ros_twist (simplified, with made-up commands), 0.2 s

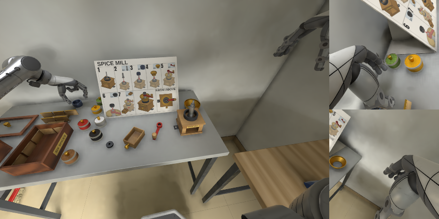R 442 -496 354, 0 0 -100, 100 0 0, 104, tips 9 -10 133, 25 112 135, 7 113 135, -11 113 131. L 742 359 90, -1 -2 -100, -62 78 -1, 63, tips 12 -12 134, 26 -90 135, 6 -91 135, -11 -43 71. Base. Camera 136 -16 492, 72 -13 -68, -18 -98 0

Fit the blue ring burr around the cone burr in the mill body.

right_twist: {linear: {x: 0.000, y: 0.000, z: 0.000}, angular: {x: 0.00, y: 0.00, z: 0.00}}
right_gripper: {position: 0.104}
right_thumb: {thumb_x: 0.000, thumb_y: 0.000, thumb_z: 0.000}
right_index: {index_x: 0.000, index_y: 0.000, index_z: 0.000}
right_middle: {middle_x: 0.000, middle_y: 0.000, middle_z: 0.000}
right_ring: {ring_x: 0.000, ring_y: 0.000, ring_z: 0.000}
left_twist: {linear: {x: 0.139, y: 0.137, z: -0.058}, angular: {x: 0.00, y: -0.01, z: 0.04}}
left_gripper: {position: 0.062}
left_thumb: {thumb_x: 0.000, thumb_y: 0.000, thumb_z: 0.000}
left_index: {index_x: 0.000, index_y: 0.000, index_z: 0.000}
left_middle: {middle_x: 0.000, middle_y: 0.000, middle_z: 0.000}
left_ring: {ring_x: 0.000, ring_y: 0.000, ring_z: 0.000}
cmd_vel: {linear: {x: 0.000, y: 0.000}, angular: {z: 0.00}}
